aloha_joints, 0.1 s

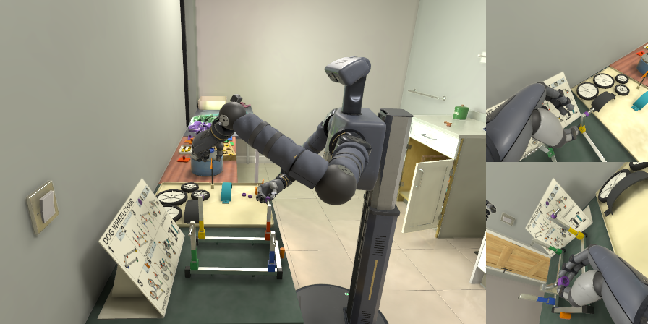R joints 31 31 -78 127 -11 -32 148, 342 135 963, -13 99 -5, 96 11 -26, 12, tips 15 32 124, 24 58 125, 6 59 125, -10 43 56, -22 42 51. L joints 104 78 -78 100 109 -70 29, 511 330 1187, -5 -50 -87, -100 9 0, 28, tips 15 -25 125, 24 -69 126, 6 -68 125, -10 -40 66, -21 -39 59. Torso joints 693. Base. Camera 253 1254 1523, 16 -93 -35, -99 -17 1
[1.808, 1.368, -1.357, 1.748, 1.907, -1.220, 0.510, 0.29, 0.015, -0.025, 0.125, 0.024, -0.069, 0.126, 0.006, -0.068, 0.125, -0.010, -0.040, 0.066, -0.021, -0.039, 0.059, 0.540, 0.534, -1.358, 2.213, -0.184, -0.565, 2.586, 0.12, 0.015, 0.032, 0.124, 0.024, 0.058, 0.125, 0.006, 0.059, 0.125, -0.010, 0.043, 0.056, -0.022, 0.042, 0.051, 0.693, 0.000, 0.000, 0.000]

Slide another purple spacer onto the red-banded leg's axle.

[1.808, 1.368, -1.357, 1.748, 1.907, -1.220, 0.511, 0.29, 0.015, -0.025, 0.125, 0.024, -0.069, 0.126, 0.006, -0.068, 0.125, -0.010, -0.041, 0.066, -0.021, -0.039, 0.059, 0.529, 0.530, -1.351, 2.201, -0.188, -0.537, 2.592, 0.00, 0.015, 0.039, 0.122, 0.023, 0.055, 0.124, 0.006, 0.054, 0.123, -0.011, 0.043, 0.056, -0.022, 0.042, 0.051, 0.693, 0.000, 0.000, 0.000]
